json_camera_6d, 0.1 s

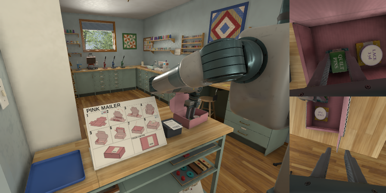R 435 -74 1237, 2 96 29, -59 -22 78, 36. L 338 175 1117, -6 92 39, 81 -18 56, 39. Base. Camera 544, -1 -95 -30
{"right": {"position": [0.435, -0.074, 1.237], "rotation": [-0.810, 0.187, -0.555, -0.585, -0.218, 0.781], "gripper": 0.036}, "left": {"position": [0.338, 0.175, 1.117], "rotation": [-0.582, -0.346, 0.735, 0.811, -0.183, 0.556], "gripper": 0.039}, "base": [0.000, 0.000, 0.000]}

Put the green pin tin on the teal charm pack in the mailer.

{"right": {"position": [0.435, -0.074, 1.237], "rotation": [-0.810, 0.188, -0.555, -0.585, -0.218, 0.781], "gripper": 0.036}, "left": {"position": [0.337, 0.175, 1.115], "rotation": [-0.583, -0.346, 0.735, 0.811, -0.183, 0.556], "gripper": 0.037}, "base": [0.000, 0.000, 0.000]}
